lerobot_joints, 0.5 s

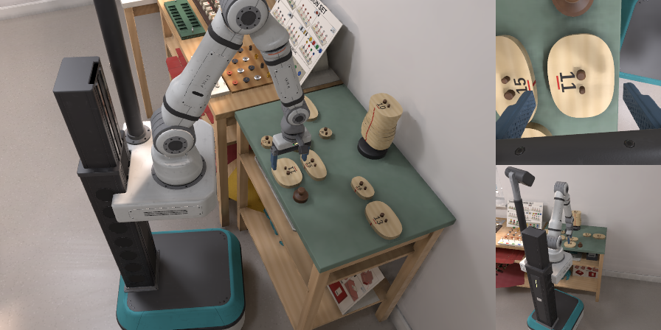R joints -8 24 137 0 18 81, 409 49 65, 0 0 -100, -96 -29 0, 97. Torso joints 486. Base. Camera 183 -897 1156, 6 65 -76, 100 -8 1
{"j1.pos": -8.0, "j2.pos": 24.0, "j3.pos": 137.4, "j4.pos": 0.1, "j5.pos": 18.4, "j6.pos": 80.8, "grip.pos": 88, "t1.pos": 486.4, "forward.pos": 0.0, "left.pos": 0.0, "turn_left.pos": 0.0}

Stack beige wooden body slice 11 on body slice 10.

{"j1.pos": -7.9, "j2.pos": 25.2, "j3.pos": 137.9, "j4.pos": 0.1, "j5.pos": 16.7, "j6.pos": 81.2, "grip.pos": 88, "t1.pos": 486.5, "forward.pos": 0.0, "left.pos": 0.0, "turn_left.pos": 0.0}
